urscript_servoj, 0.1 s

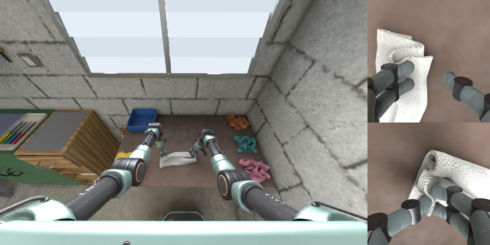R joints 27 -10 46 7 -74 -119, 526 -72 38, -3 28 -96, -52 82 25, 0, tips 0 -5 141, 12 9 145, -12 9 145. L joints 35 -7 38 0 -81 -156, 530 148 49, -17 -9 -98, 93 33 -19, 34, tips 0 26 145, 12 -25 147, -12 -25 147. Torso joints 940. Base. Head 0 50. Camera 132 0 857, 64 0 -77, 0 -100 0
servoj([0.4666, -0.1815, 0.8105, 0.1242, -1.2927, -2.0715]) # right
rq_move(255) # right
set_thumb([0.000, -0.005, 0.141]) # right
set_index([0.012, 0.009, 0.145]) # right
set_middle([-0.012, 0.009, 0.145]) # right
servoj([0.6040, -0.1189, 0.6562, 0.0008, -1.4215, -2.7259]) # left
rq_move(186) # left
set_thumb([0.000, 0.026, 0.145]) # left
set_index([0.012, -0.025, 0.147]) # left
set_middle([-0.012, -0.025, 0.147]) # left
set_torso([0.940])
set_base([0.000, 0.000, 0.0000])
set_head([0.0009, 0.8737])

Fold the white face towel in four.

set_thumb([0.000, 0.016, 0.128]) # right
set_index([0.012, -0.011, 0.135]) # right
set_middle([-0.012, -0.011, 0.134]) # right
servoj([0.6751, -0.1233, 0.4857, -0.0132, -1.3352, -2.7879]) # left
rq_move(185) # left
set_thumb([0.000, 0.026, 0.146]) # left
set_head([0.0009, 0.8723])
